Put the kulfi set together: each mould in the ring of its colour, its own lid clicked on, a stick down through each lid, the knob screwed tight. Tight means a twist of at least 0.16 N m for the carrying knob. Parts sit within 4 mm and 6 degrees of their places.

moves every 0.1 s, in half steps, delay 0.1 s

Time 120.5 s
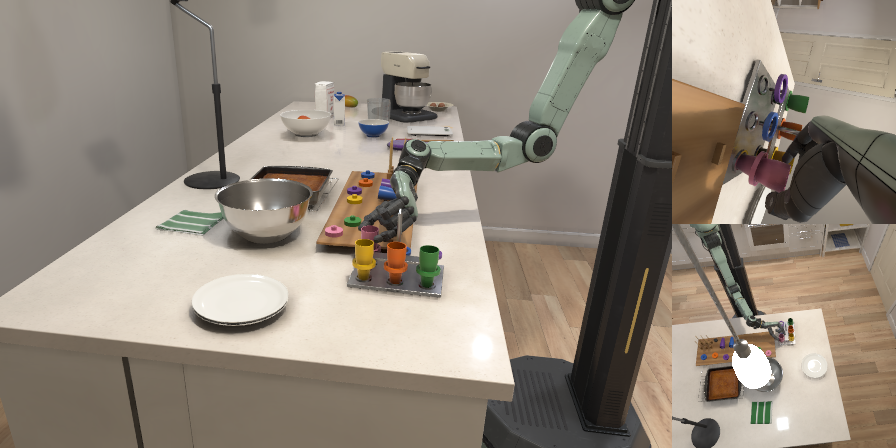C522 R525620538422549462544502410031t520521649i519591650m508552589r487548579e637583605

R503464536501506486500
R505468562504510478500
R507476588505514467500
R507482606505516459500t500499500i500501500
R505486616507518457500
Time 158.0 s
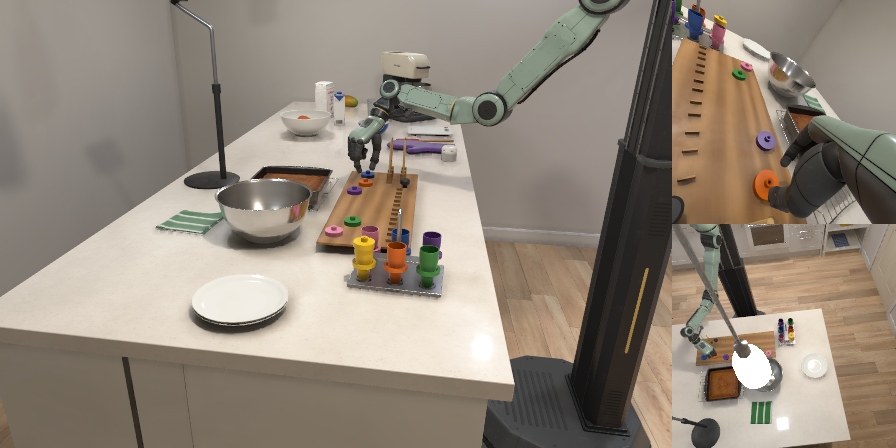C522 R527621674500600500419500441020t519529649i520583650m508552589r487549580e620568649

hold
R500508498
R502514498
R502524498
R500530498
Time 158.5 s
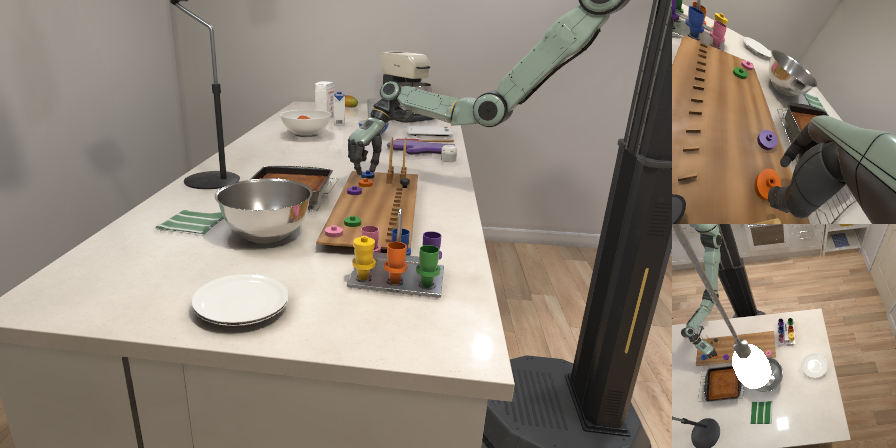C522 R527624674500600500419500441020t519529649i520583650m508552589r487549580e620568649

R500530498
R500524500
R500516500
R500508500
hold
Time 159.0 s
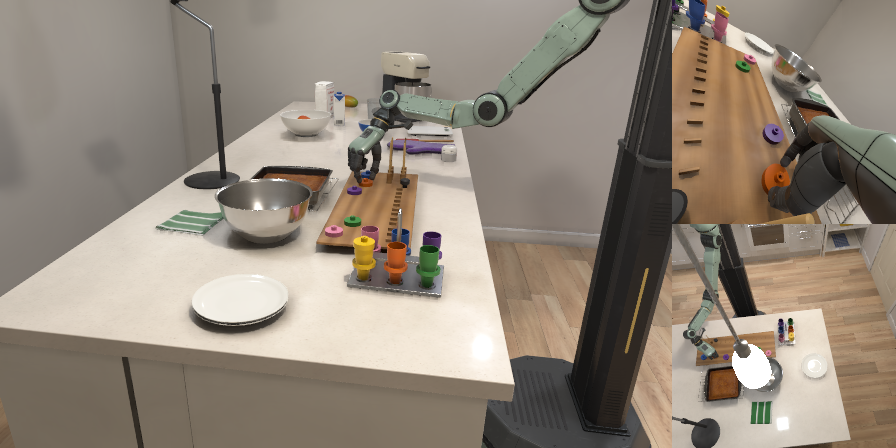C522 R527630674500600500419500441020t519529649i520583650m508552589r487549580e620568649

R502502500
Rt500502500i500499500
Rt500505500i500495500
Rt500505500
Rt500505500i500495500
R500502500t500506500i500493500
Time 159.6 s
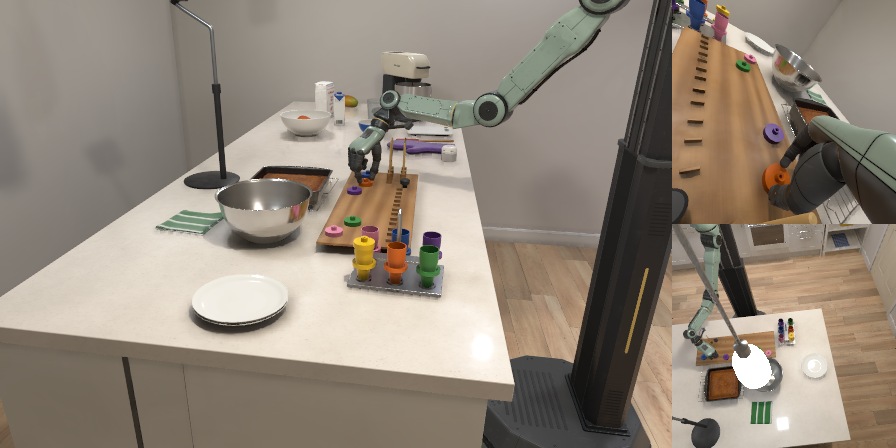C522 R527630674500600500419500441016t519532649i520581650m508552589r487549580e620568649

Rt500506500i501493500
Rt500505500i501493500
Rt500501499i501492499
Rt500503499i500496499
Rt500508498i501492498m500500499r500500499
Rt501514497i502488496m500500496r500500496
Rt502517496i503484495
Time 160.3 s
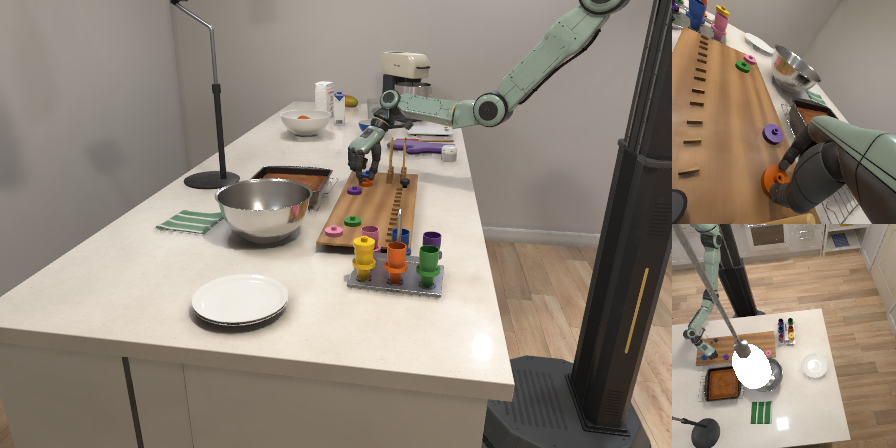C522 R527630674500600500419500441012t519533649i521576651m508552589r487549579e620568649

Rm500500496r500500496
Rm500500496r500500497
Rm500500496r500500497
Rm500500496r500500497
Rm500500496r500501497
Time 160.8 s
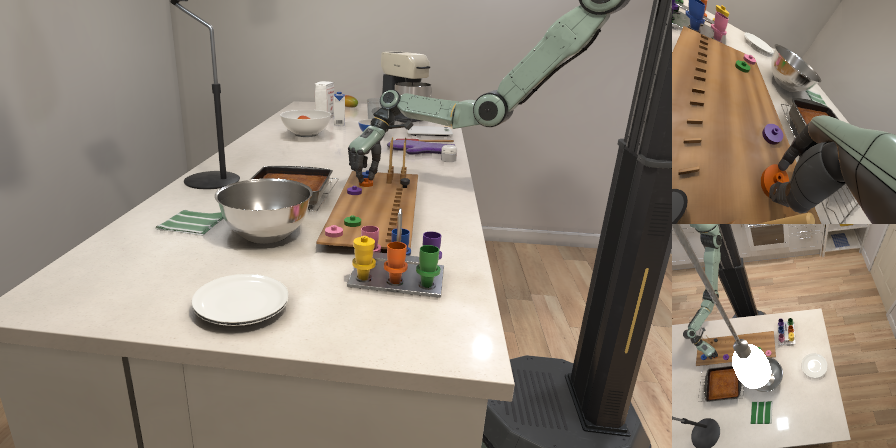C522 R527630674500600500419500441012t519534649i521576651m508553581r487549573e620568649

hold
R500500500m500500497r500501497
R500494500
R500482498t502515496i502486496m500501497r500501497
R501468490t501511497i501490497
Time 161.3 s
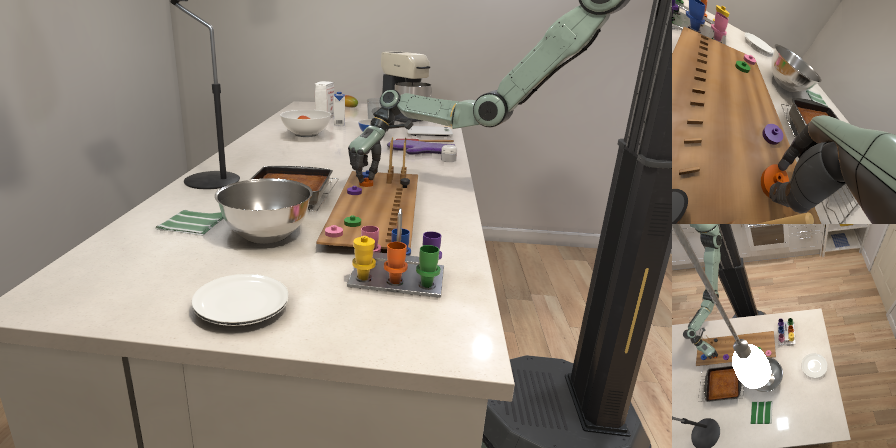C522 R527628674500600500419500441012t519534649i521576651m508553577r487550568e620568648

R501462468t501510498i501491498m500501500r500501500
R499460444
R497464414t501512497i501489497
R499472388500500500500t501513497i501488497
R500478374t502514497i502486496r500500499
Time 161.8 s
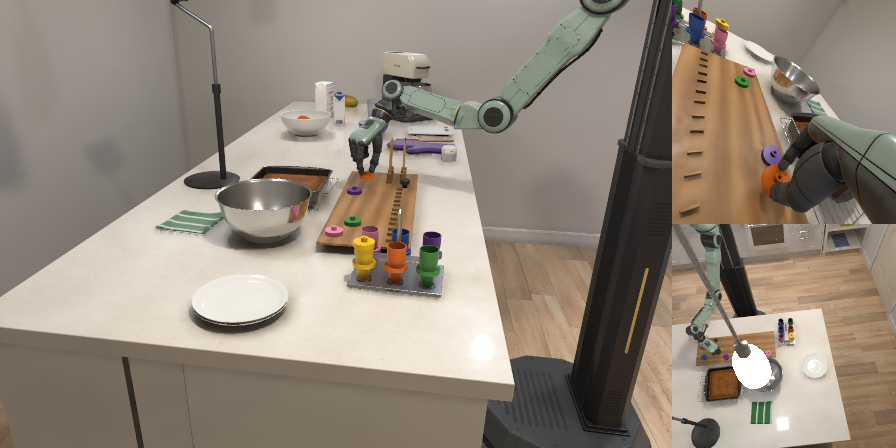C522 R527619659500600500419500441012t519534649i521576651m508554577r487551568e624574638

R499478368t502515496i502485495m500500499
R499478370t502516496i502484495
R497478370
R497478370
R499478370
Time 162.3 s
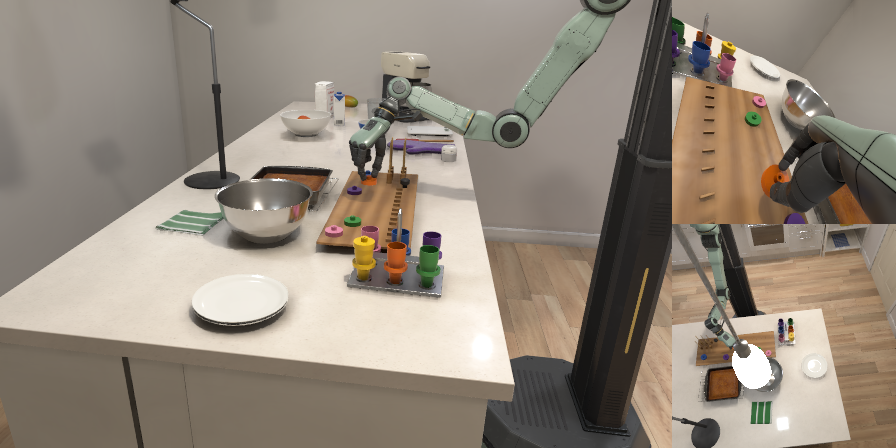C522 R527612619500600501419500441012t518534649i521576651m508554576r487551567e629579623

R499476368
R499476368
R499478370
R497478370
R497476368
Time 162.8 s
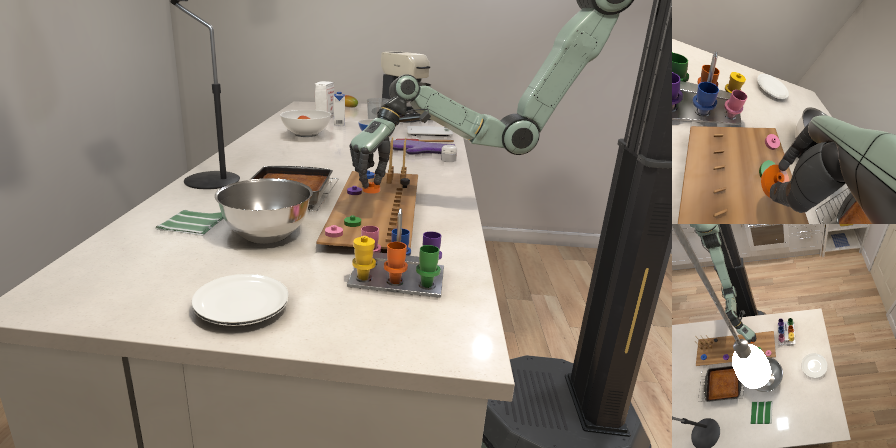C522 R526606586500600501419501441012t518534649i521576651m508554576r487551567e628579610

R499476368
R499478370
R499478370
R499476370
R499476370
